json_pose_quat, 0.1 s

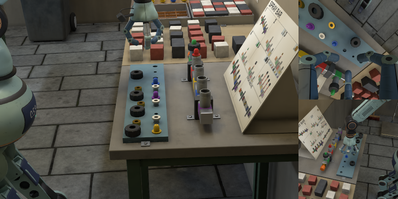R 432 153 130, 1 0 -100, -14 99 0, 47, tips 0 -32 132, 27 16 132, -28 16 132. Base. Camera 447 -1407 647, -1 91 -41, 100 -1 -4
{"arm": {"position": [0.432, 0.153, 0.130], "rotation": [0.005, -0.070, 0.998, 0.001], "gripper": 0.047, "thumb": [0.000, -0.032, 0.132], "index": [0.027, 0.016, 0.132], "middle": [-0.028, 0.016, 0.132]}, "base": [0.000, 0.000, 0.000]}

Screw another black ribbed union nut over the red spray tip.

{"arm": {"position": [0.406, 0.161, 0.097], "rotation": [0.002, -0.107, 0.994, 0.003], "gripper": 0.048, "index": [0.028, 0.016, 0.132], "middle": [-0.029, 0.017, 0.132]}}
